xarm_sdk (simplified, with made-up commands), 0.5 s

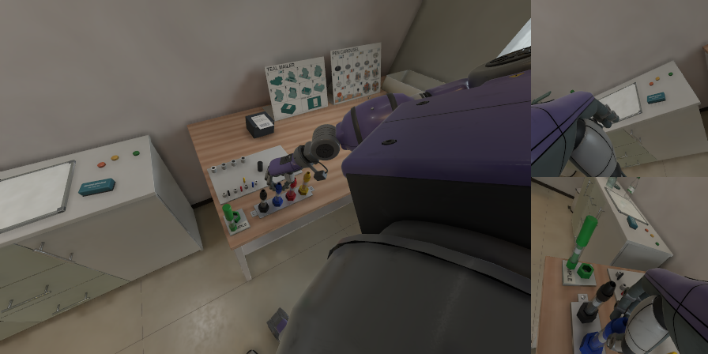R 323 -339 100, 0 0 -100, 84 54 -1, 15, tips 15 31 124, 23 61 125, 6 61 125, -10 41 57. L 446 265 445, 0 0 -100, -100 0 0, 96, tips 15 12 123, 21 -106 124, 4 -106 125, -13 -107 122. Base. Head -45 50. Camera 103 -54 578, 45 -45 -77, -71 -71 0
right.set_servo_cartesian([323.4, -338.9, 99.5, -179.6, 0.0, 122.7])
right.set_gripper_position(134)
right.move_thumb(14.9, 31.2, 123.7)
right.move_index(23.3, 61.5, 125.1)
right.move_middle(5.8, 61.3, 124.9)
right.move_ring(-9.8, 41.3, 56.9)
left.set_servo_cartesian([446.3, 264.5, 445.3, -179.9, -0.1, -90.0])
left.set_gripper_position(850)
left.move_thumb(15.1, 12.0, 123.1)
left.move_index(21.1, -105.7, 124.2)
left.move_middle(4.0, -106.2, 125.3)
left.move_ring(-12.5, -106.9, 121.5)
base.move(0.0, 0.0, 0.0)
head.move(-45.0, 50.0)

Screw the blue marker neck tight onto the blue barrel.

right.set_servo_cartesian([323.2, -337.9, 99.5, -179.6, 0.1, 93.4])
right.set_gripper_position(5)
right.move_thumb(18.6, 60.8, 111.0)
right.move_index(20.8, 46.0, 119.2)
right.move_middle(5.4, 46.8, 118.0)
right.move_ring(-9.9, 43.0, 55.4)
left.set_servo_cartesian([446.5, 264.5, 445.2, -179.9, -0.1, -90.0])
